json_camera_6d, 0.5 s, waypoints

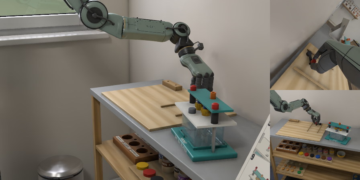R 252 26 1443, 2 97 25, 47 21 -86, 2, tips 20 40 148, 22 71 150, 8 52 83, -14 48 74. Camera 477, -1 -96 -28
{"arm": {"position": [0.252, 0.026, 1.443], "rotation": [0.882, -0.137, 0.451, 0.471, 0.209, -0.857], "gripper": 0.002, "thumb": [0.020, 0.040, 0.148], "index": [0.022, 0.071, 0.150], "middle": [0.008, 0.052, 0.083], "ring": [-0.014, 0.048, 0.074]}}

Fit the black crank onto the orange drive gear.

{"arm": {"position": [0.252, 0.018, 1.438], "rotation": [0.873, -0.146, 0.465, 0.487, 0.213, -0.847], "gripper": 0.000, "thumb": [0.021, 0.056, 0.142], "index": [0.024, 0.056, 0.144], "middle": [0.008, 0.052, 0.076], "ring": [-0.014, 0.050, 0.069]}}
